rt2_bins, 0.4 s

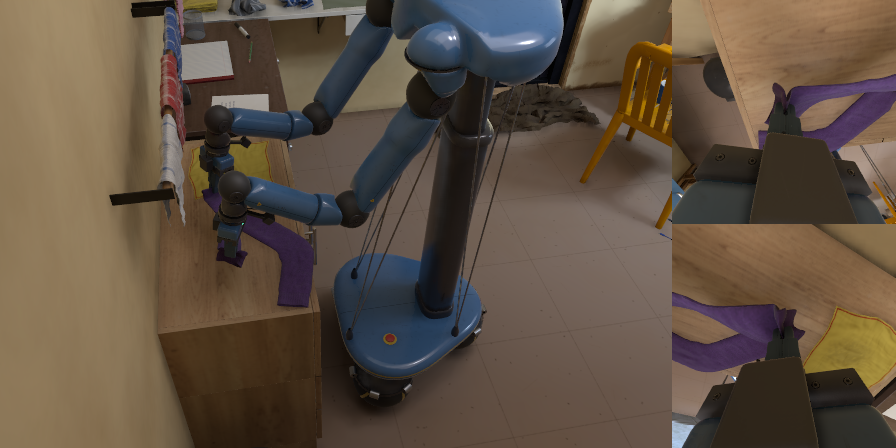R 606 -5 939, 16 6 -99, 57 -82 5, 4. L 578 251 940, 14 -3 -99, -34 -94 -2, 4. Base. Camera 518 1367 2124, -13 -70 -71, -98 18 1

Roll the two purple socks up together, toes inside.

0 95 132 126 128 117 133 252 88 132 127 124 110 134 252 128 128 128
